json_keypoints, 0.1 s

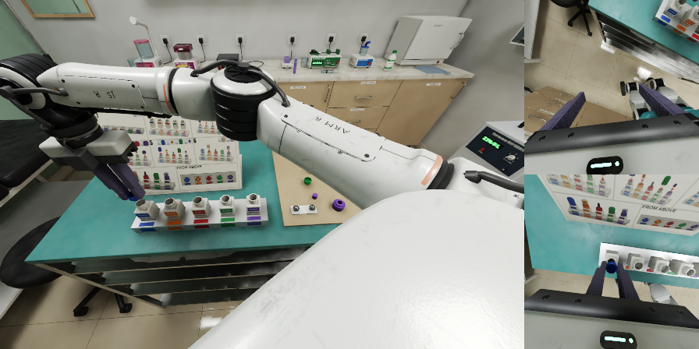R 543 57 134, 0 0 -100, -54 -84 0, 25. L 330 310 250, 0 0 -100, 0 -100 0, 128. Base. Head -36 46. Camera 135 -47 481, 56 -41 -72, -59 -81 0
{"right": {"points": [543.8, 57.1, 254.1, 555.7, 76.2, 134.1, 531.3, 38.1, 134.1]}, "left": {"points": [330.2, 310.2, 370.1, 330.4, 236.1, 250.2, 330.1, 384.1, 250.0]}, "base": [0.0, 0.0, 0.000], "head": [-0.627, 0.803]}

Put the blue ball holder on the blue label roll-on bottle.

{"right": {"points": [544.6, 56.5, 250.1, 554.9, 73.1, 130.1, 533.7, 40.0, 130.1]}, "left": {"points": [330.1, 310.0, 370.2, 330.2, 235.9, 250.3, 330.0, 383.9, 250.2]}, "base": [-0.2, 0.0, 0.000]}
